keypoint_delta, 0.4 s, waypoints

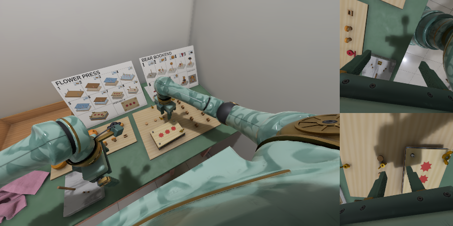R -23 523 392, 1 100 0, 73 -1 -69, 45. L -203 409 94, 0 100 0, 55 0 -84, 110. Base. Camera 1441, 0 79 61, 100 0 0

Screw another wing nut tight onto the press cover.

R469539529486500483512501523 L500500500500500500500501500 B500500500
